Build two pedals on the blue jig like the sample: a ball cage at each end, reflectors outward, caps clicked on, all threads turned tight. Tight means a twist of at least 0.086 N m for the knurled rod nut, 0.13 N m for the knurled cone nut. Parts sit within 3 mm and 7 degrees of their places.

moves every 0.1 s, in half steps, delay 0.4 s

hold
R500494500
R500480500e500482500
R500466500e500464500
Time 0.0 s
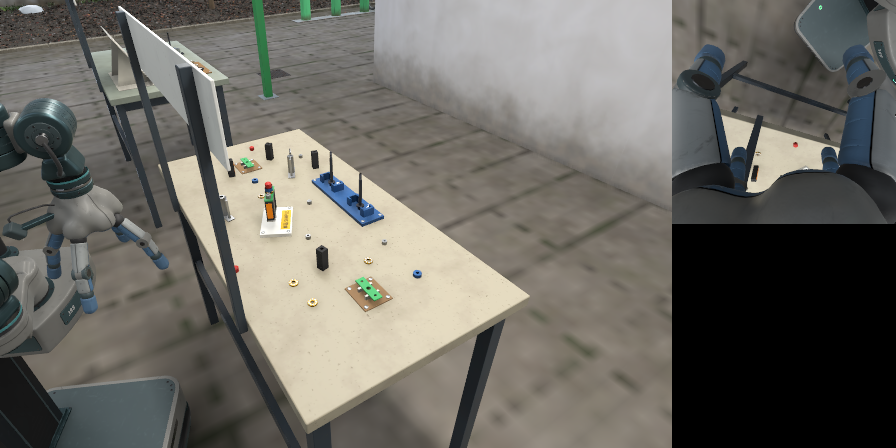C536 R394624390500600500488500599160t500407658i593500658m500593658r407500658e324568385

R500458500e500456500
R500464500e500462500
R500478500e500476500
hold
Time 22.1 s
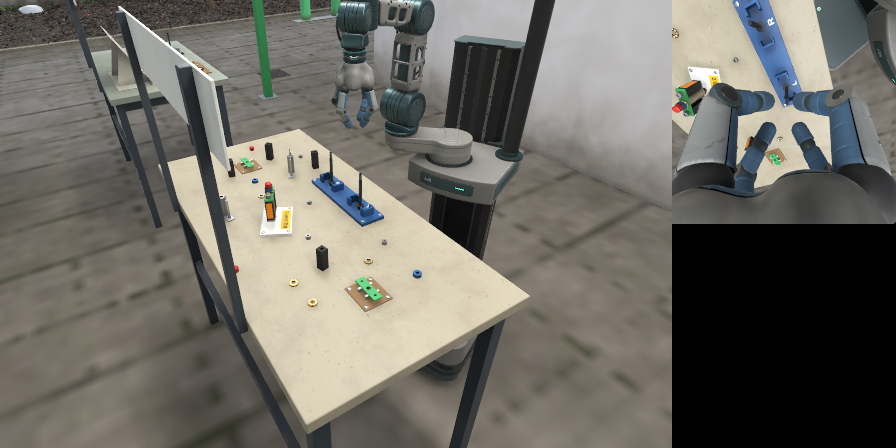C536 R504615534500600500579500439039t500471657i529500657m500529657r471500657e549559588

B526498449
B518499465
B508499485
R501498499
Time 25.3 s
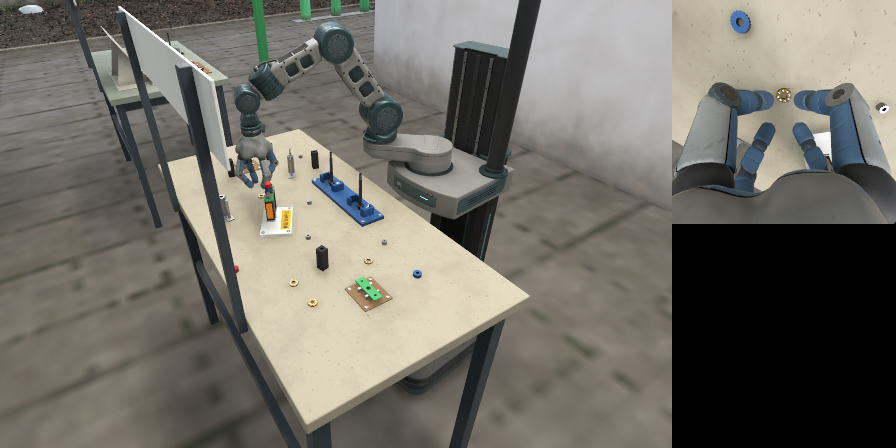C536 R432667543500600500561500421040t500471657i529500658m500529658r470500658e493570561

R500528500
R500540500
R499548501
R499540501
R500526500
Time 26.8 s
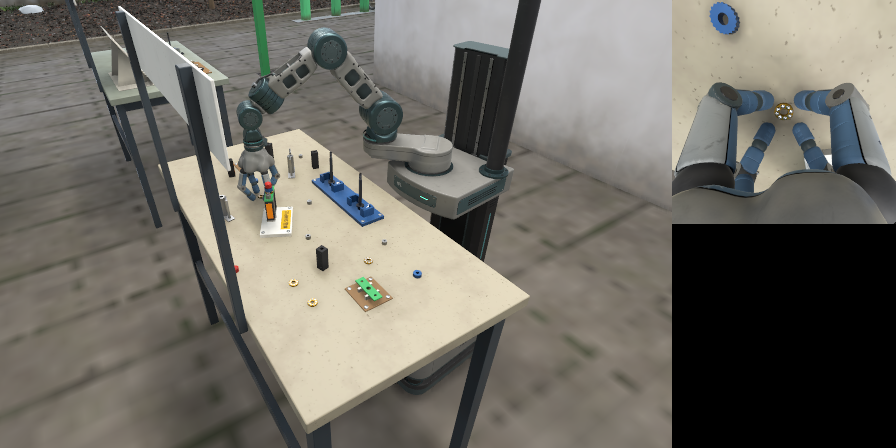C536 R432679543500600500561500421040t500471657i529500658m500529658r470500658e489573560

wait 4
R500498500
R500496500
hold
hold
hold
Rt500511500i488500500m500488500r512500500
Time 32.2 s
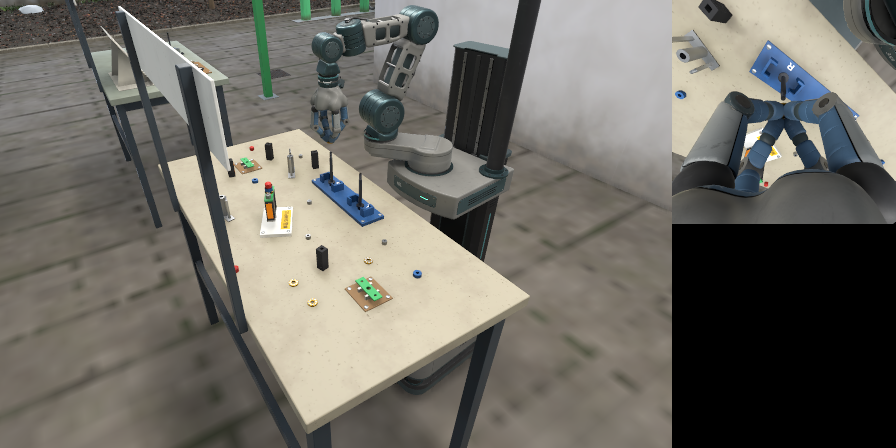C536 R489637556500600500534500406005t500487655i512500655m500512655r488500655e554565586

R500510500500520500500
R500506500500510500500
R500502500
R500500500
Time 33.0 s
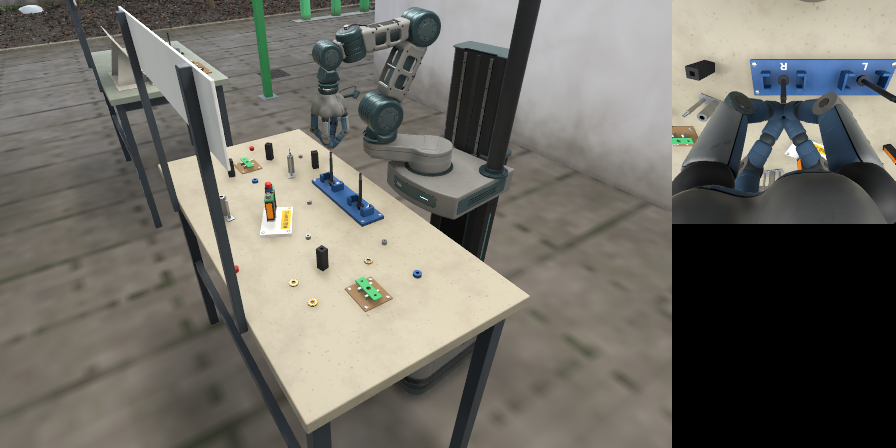C536 R489642556500600500477500403005t500487655i512500655m500512655r488500655e555565582

R500520503
R500520500
R500520500
R500520500
R500520500
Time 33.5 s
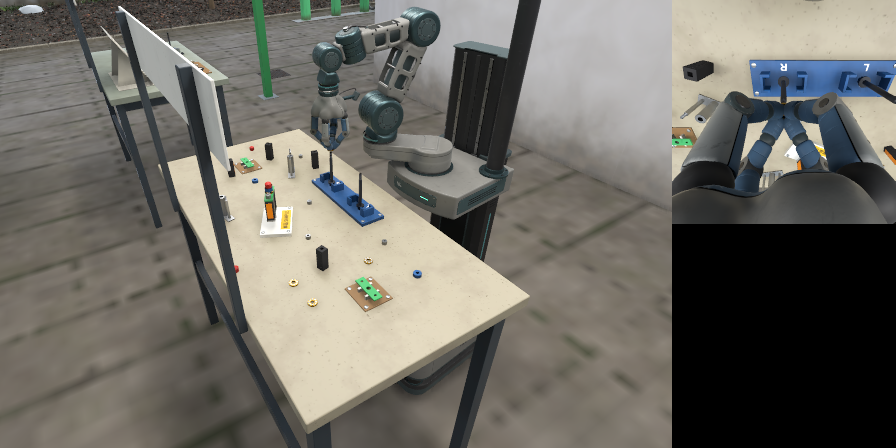C536 R489644556500600500478500403005t500487655i512500655m500512655r488500655e555565582

R500522500
R500534500e479488515
R499546501e457480533
R500558503e444476532
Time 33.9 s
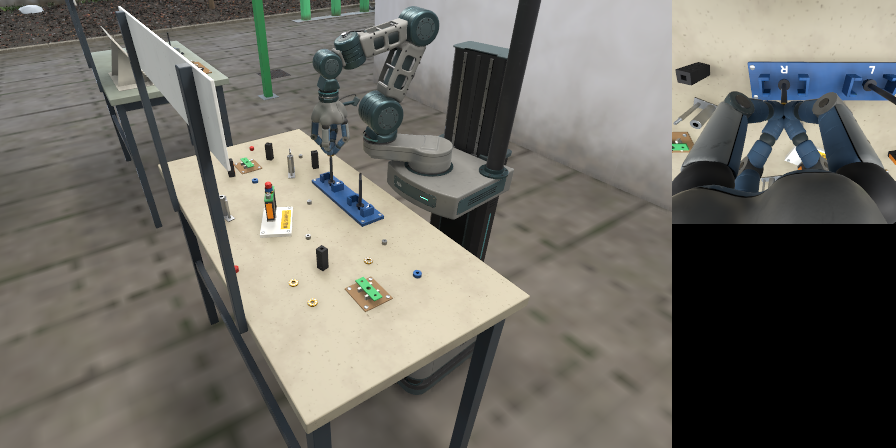C536 R489649556500600500478500403005t500487655i512500655m500512655r488500655e553564581

R501568501e440480516
R501570501e443486502
R501562501e452494491
R501544501e468498490
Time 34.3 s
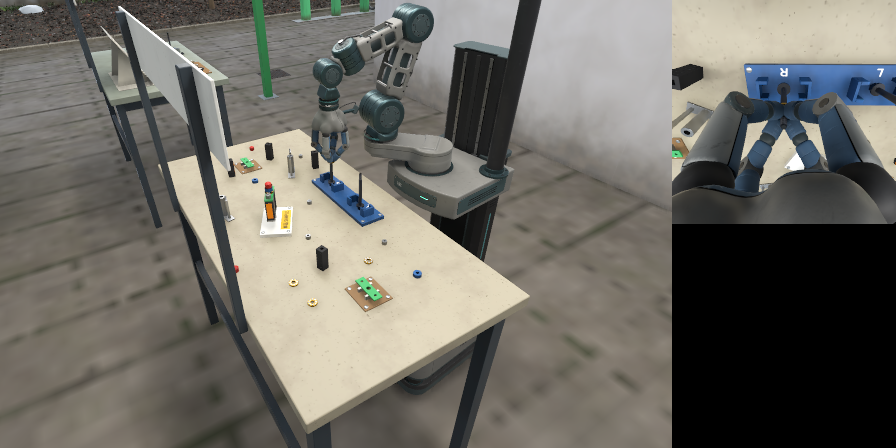C536 R489657556500600500478500402005t500487655i512500655m500512655r488500655e545561586

R501528501e479500493
R501516501
hold
hold
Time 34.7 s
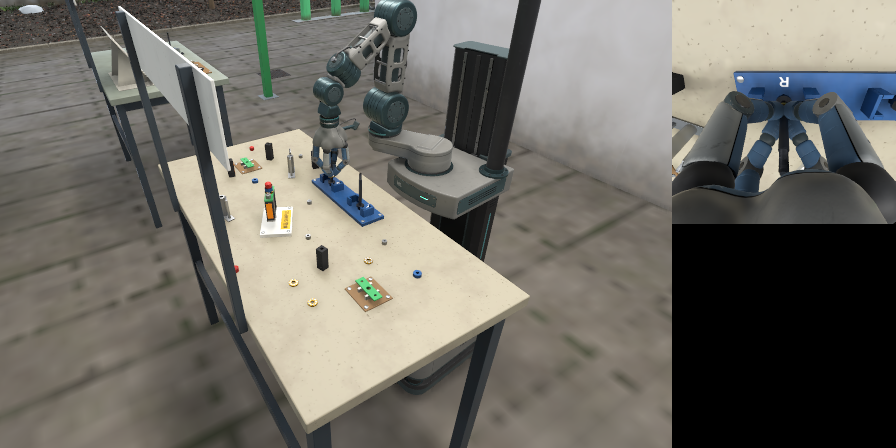C536 R489669556500600500478500402005t500487655i512500655m500512655r488500655e537559586

R500500500
hold
hold
hold
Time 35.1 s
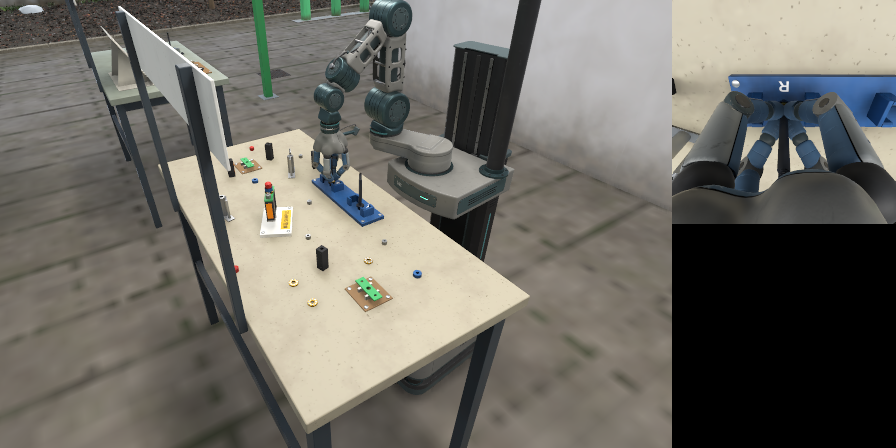C536 R489672556500600500478500403005t500487655i512500655m500512655r488500655e534559585

R500500500
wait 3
Rt500508496i485500491m500485491r515500491
R500502500t500504498i493500496m500493496r507500496
R501504501t500499500i501500500m500501500r499500500
Rt500497500i503500500m500503500r497500500
Rt500495500i505500500m500505500r495500500
R499504501
Rt500498500
Rm500503501
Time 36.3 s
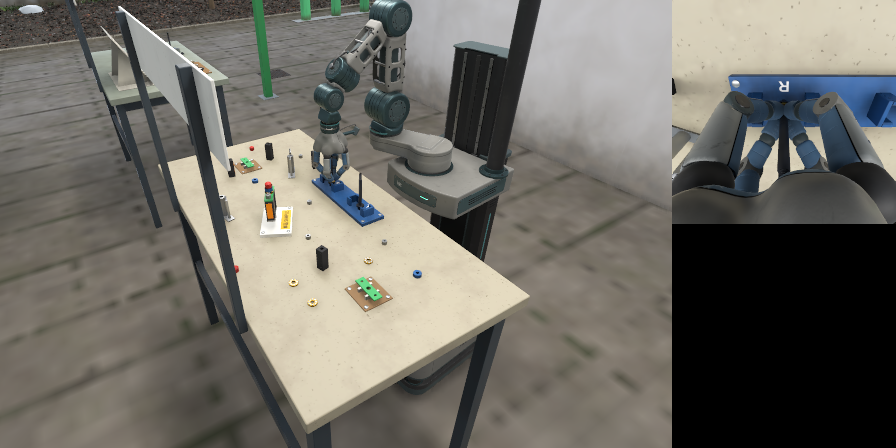C536 R489672556500600500478500403008t500486655i513500655m500513655r486500655e534559585

hold
R500498500t500493501i508500501m500511502r492500501
R500484500t500490502i511500502m500515502r490500502e507500516
R500464500t500490502m500513502r490500502e518500527
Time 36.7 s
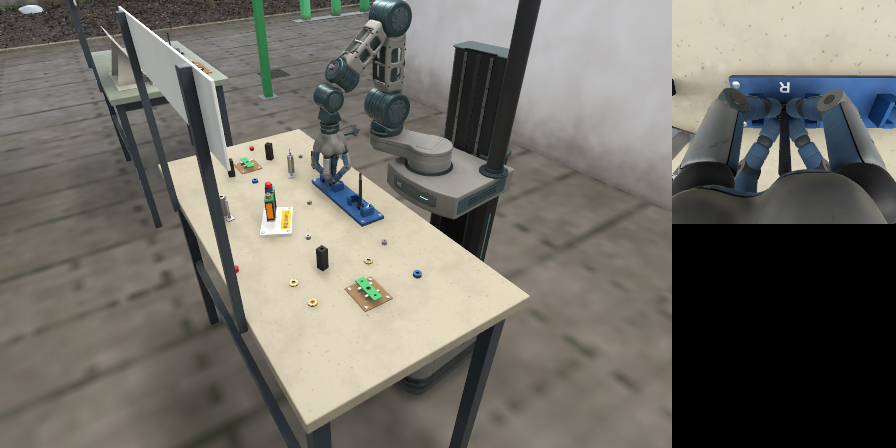C536 R489672556500600500478500403014t500482655i517500655m500516655r483500655e534559585

R501436501i507500501m500506501r493500501e535500536
R500412497t500497501
R501406499
R500414500
R500432494
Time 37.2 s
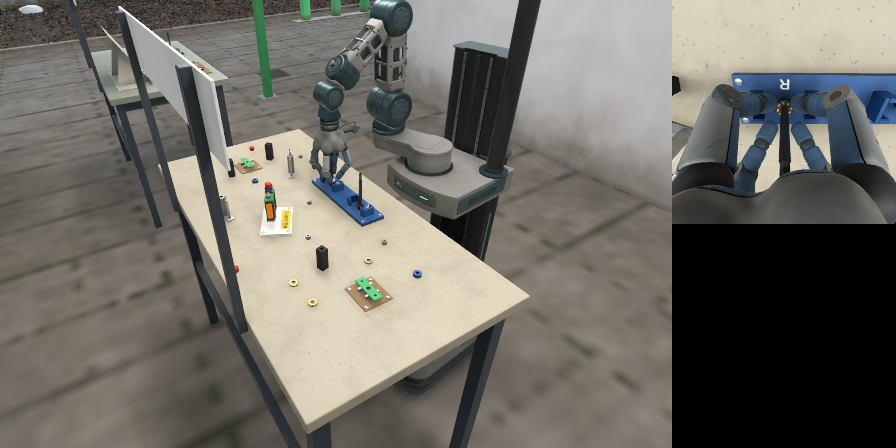C536 R489669556500600500478500403035t500474656i526500657m500528657r475500657e536559588

R503450486t500499500
R511470456501502499500
R520486428501504499500
R527498399500506500500
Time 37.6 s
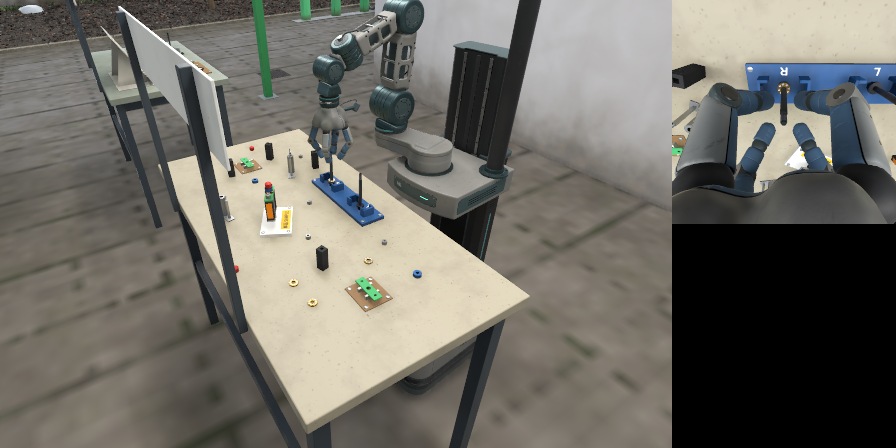C536 R489650556500600500478499403040t500471657i529500657m500530657r471500657e545559595

R532506383500508500500
R535514378500510500500
R535520378499510499500
R535524378499512499500
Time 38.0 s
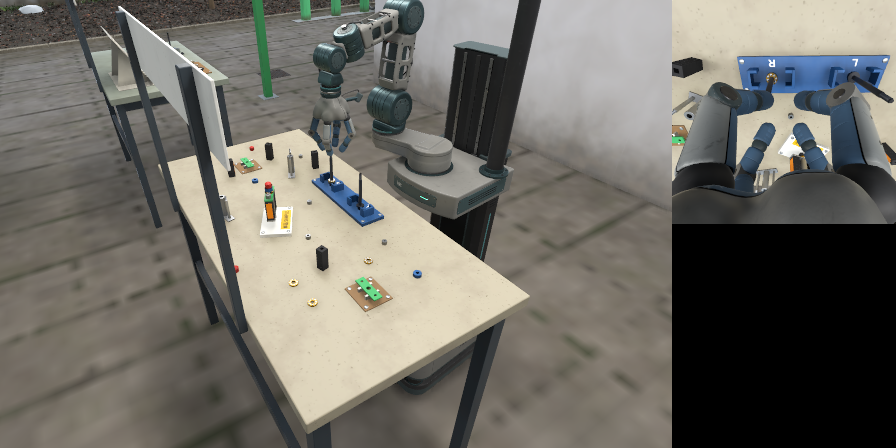C536 R491642548500600500476500403041t500470657i529500657m500530657r471500657e543559594

R535526378497512500500
R533528379497512500500
R533530382497512500500
R532534380497512500500
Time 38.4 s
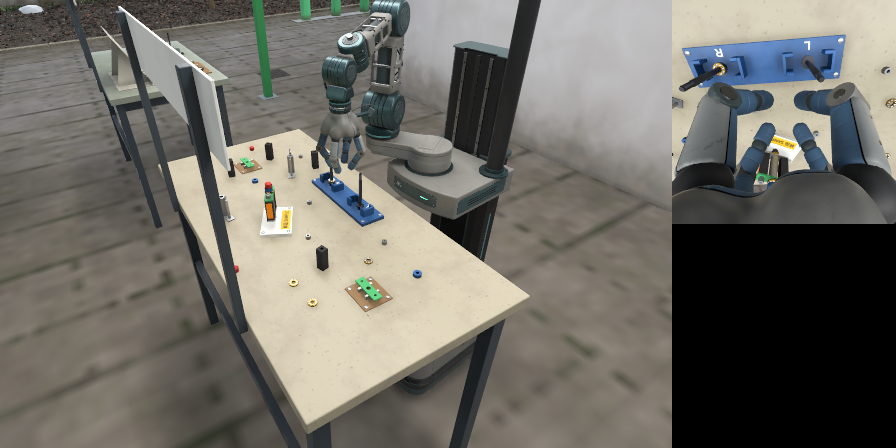C536 R498645522500600501469501405041t500470657i529500657m500530657r471500657e533559581

R532536380500512500500
R532540386500510500500
R529542394497508500500
R523542414e497532417
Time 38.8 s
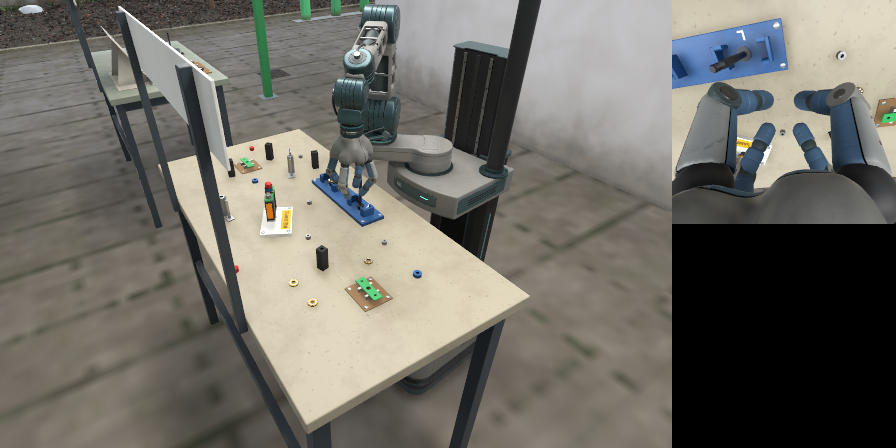C536 R506652493500600501460500409041t500470657i529500657m500530657r471500657e524560553

R517538434497502500500
R509532461
R502526479
R499514493
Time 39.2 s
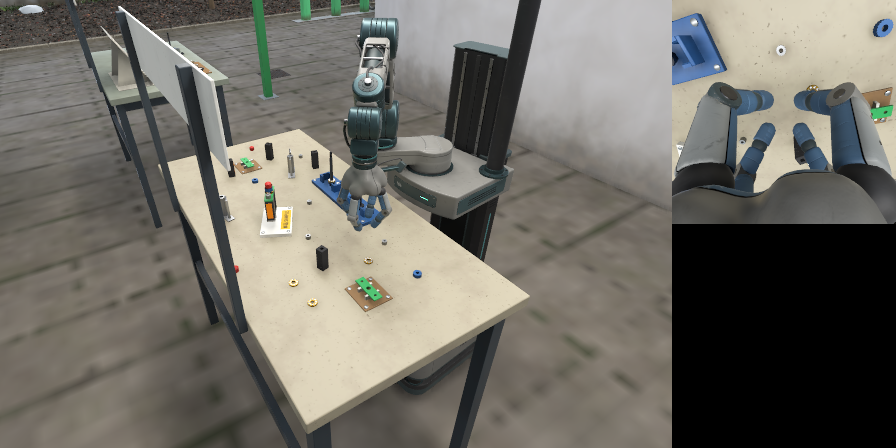C536 R513660469500600501453501412041t500470657i529500657m500530657r471500657e523565531

hold
hold
R499514501
R497528503
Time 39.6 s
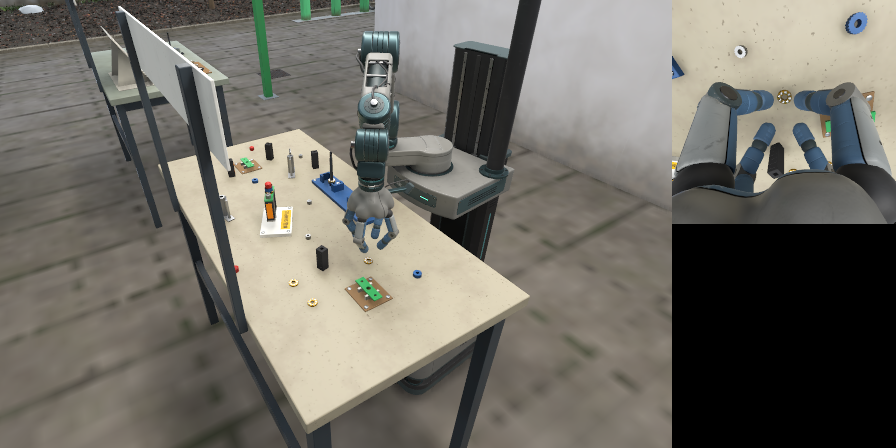C536 R515666461500600501453501412041t500470657i529500657m500530657r471500657e523568524

R497544503
R499548501
R499542499
R499528499
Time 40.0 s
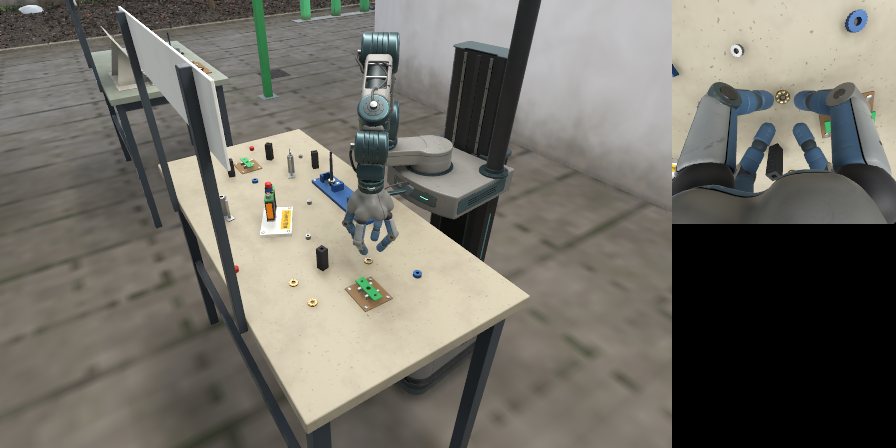C536 R515668461500600500453500412041t500470657i529500657m500530657r471500657e523569524

R499512501
R500502503
hold
hold
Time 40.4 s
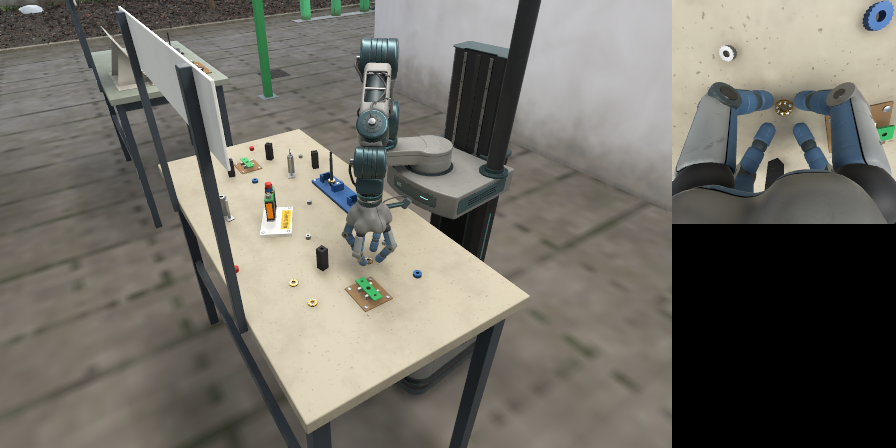C536 R515678461500600500453500412041t500470657i529500657m500530657r471500657e522572519

Rt500505500i495500500m500494500r505500500
Rt500511500i489500500m500488500r511500500
Rt500511500m500488500
Rt500506500i495500500m500495500r505500500
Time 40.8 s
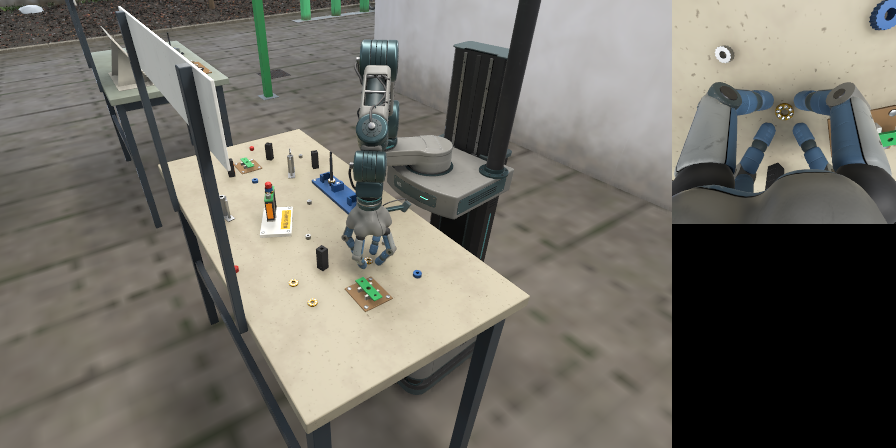C536 R515679461500600500453500412041t500470657i529500657m500530657r471500657e522572519

Rt500504498i494500497m500493497r506500497
Rt500504500i496500500m500497500r504500500
Rt500503499i495500498m500494498r505500498
Rt500503499i495500498m500494498r505500498
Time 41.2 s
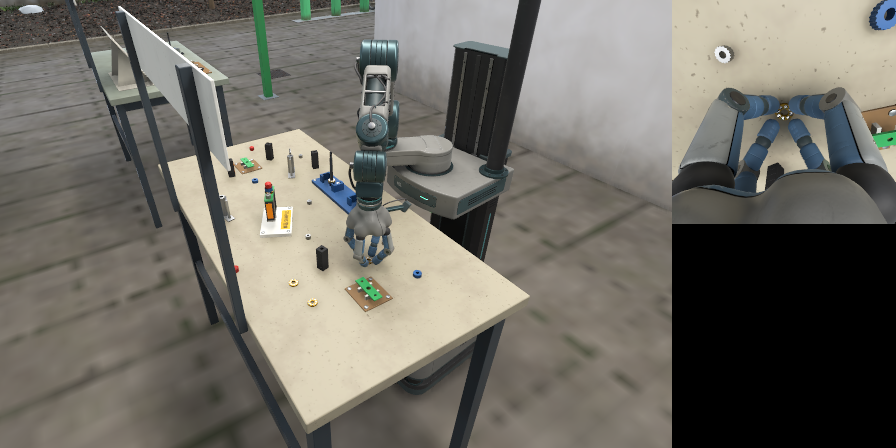C536 R515679461500600500453500412019t500481657i520500657m500519657r480500657e522572519

Rt500504498i494500498m500493497r506500498
R500502500
Rt500503499i496500499m500496498r504500499
Rt500503499i496500498m500495498r504500498
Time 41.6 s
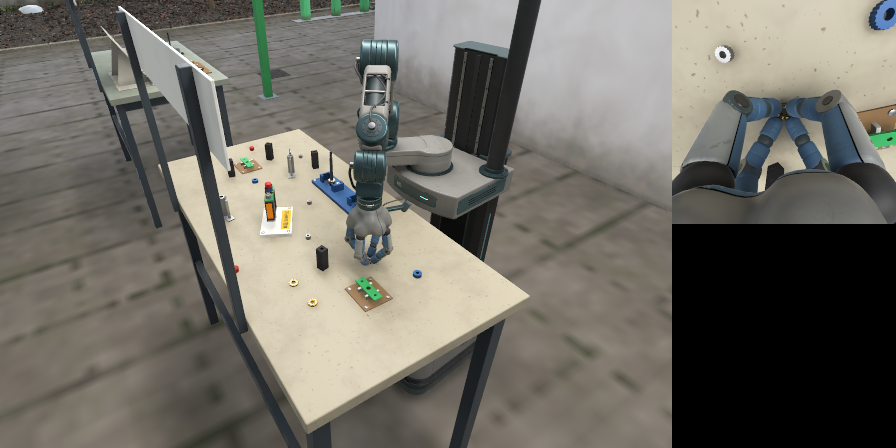C536 R515679461500600500453500412012t500484656i515500655m500515656r485500655e522572519

Ri495500497m500494497r505500497
Rt500503499i494500497m500493497r506500497
Rt500504498i493500496m500492496r507500496
R500502500i491500496m500491495r509500496
Rt500505497i490500495m500490494r510500495
R500498500t500506497i489500494m500489494r511500494
R500488500i488500493m500487493r512500493
R500472506t500507496i487500492m500486492r513500492
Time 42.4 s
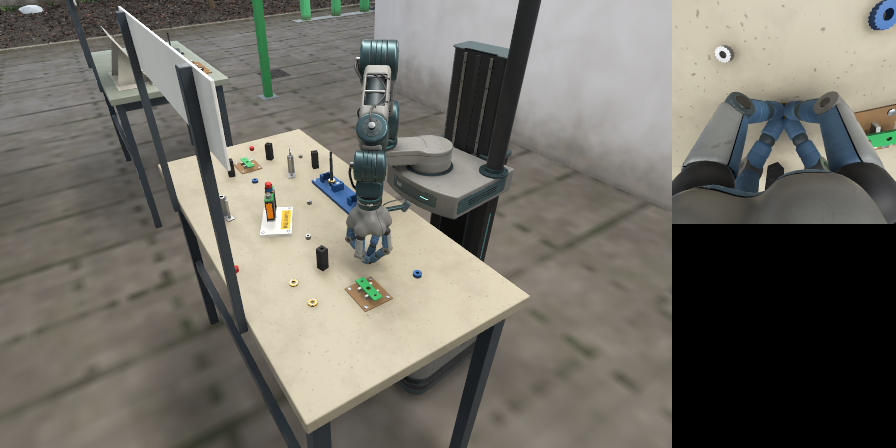C536 R515679461500600500453500412005t500488655i513500655m500512655r488500655e522572519

R498452527500498500500t500508495i486500491m500485491r514500491
R498440552500494500500
R496432576500490500500
R494432592500486500500
R493436599501484499500
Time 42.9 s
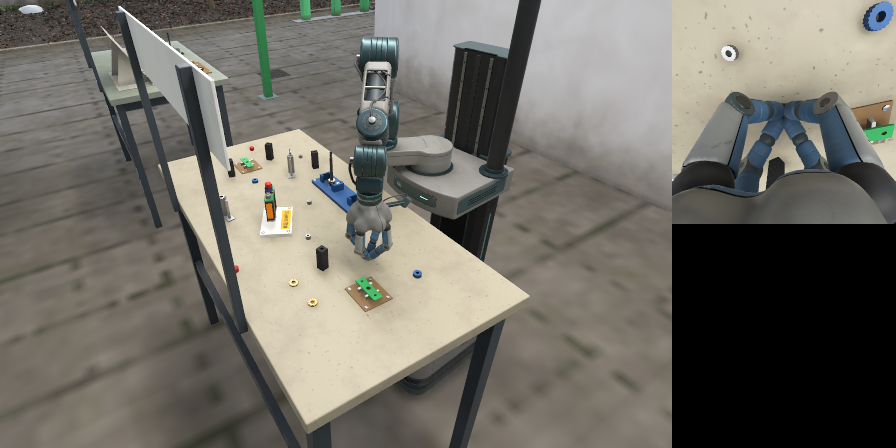C536 R515674462500600500453500412005t500488655i512500655m500511655r488500655e522571521

R494438603503484500500
R494442606503482500500
R494446606503482500500
R494452603501486499500
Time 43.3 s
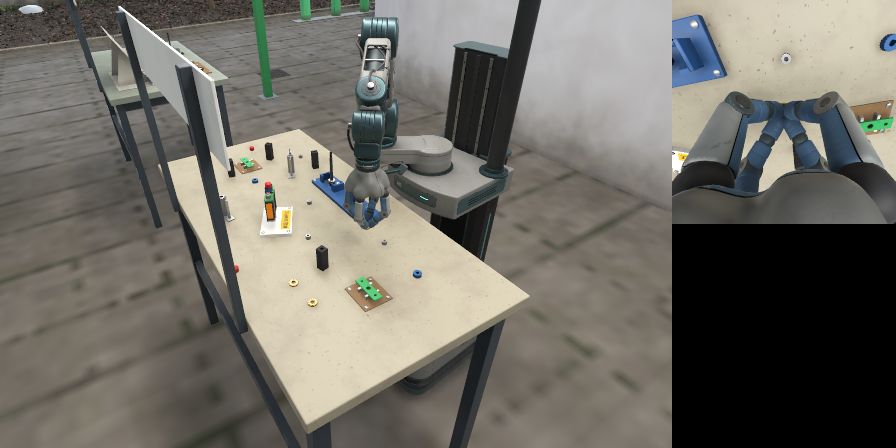C536 R513658482500600499462499408005t500488655i513500655m500511655r488500655e524561546

R494458597501490499500
R494468583503492500500
R496478565503494500500
R498492544
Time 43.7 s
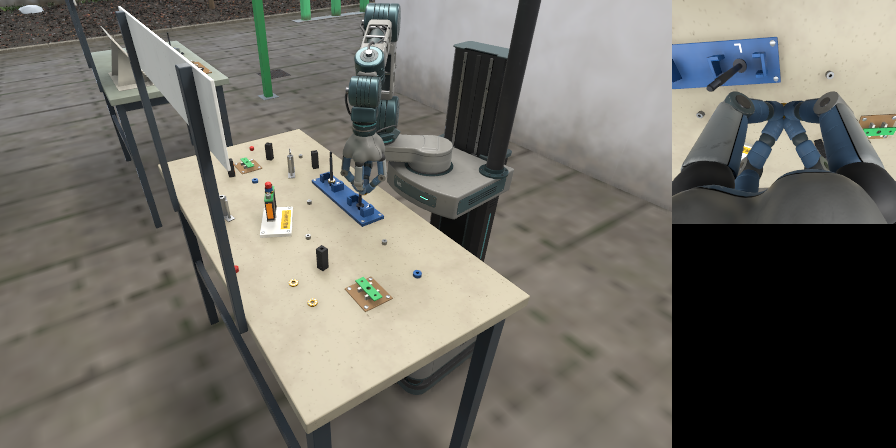C536 R512648501500600499472499404005t500488655i513500655m500511655r488500655e527559565

R500500528
R498502513
hold
hold
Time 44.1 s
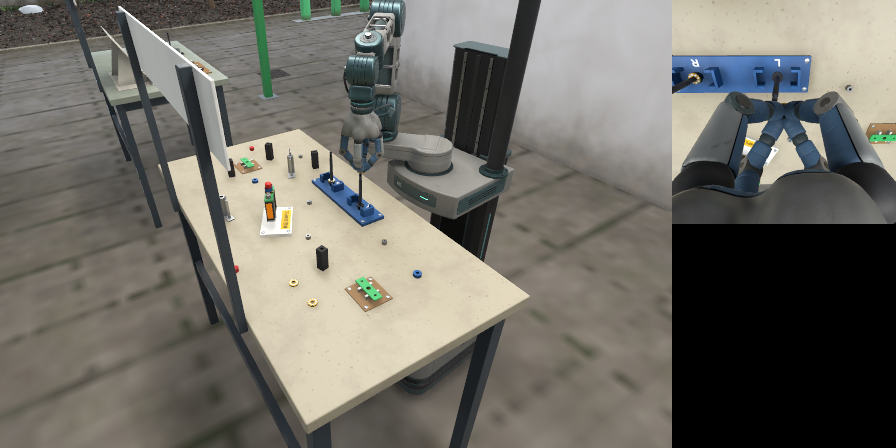C536 R512642518500600499477499403005t500488655i513500655m500511655r488500655e532559584

R500500500
R500502500
R500510500
R500518500
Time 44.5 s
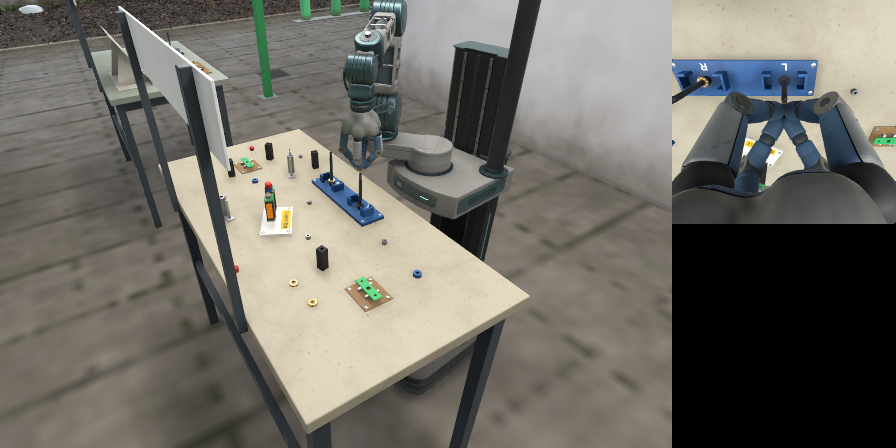C536 R511642520500600500477500403005t500488655i513500655m500511655r488500655e534560587

R500520500
R500520500
R500520500
R500520500
R500520500
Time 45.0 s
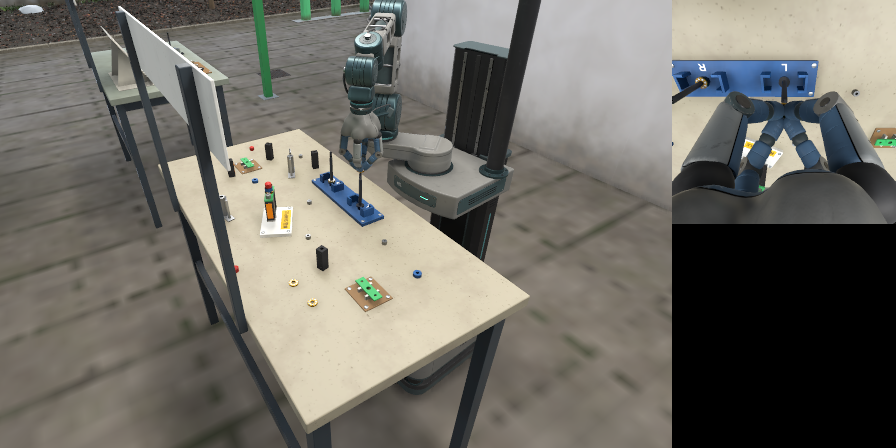C536 R511644520500600500477500403005t500488655i513500655m500511655r488500655e533560586

R500522500
R500534503
R500548503
R501562501
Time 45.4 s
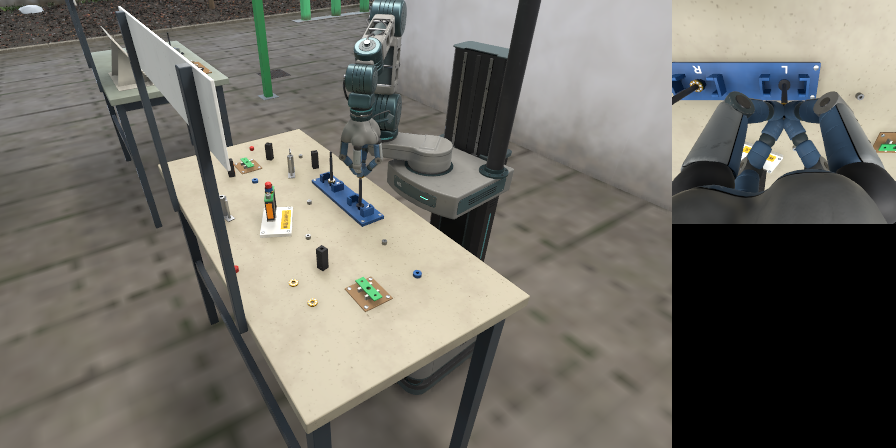C536 R511649520500600500477500403005t500488655i513500655m500511655r488500655e533559584

R500570503
R500568503
R500560503
R500546503e495504472
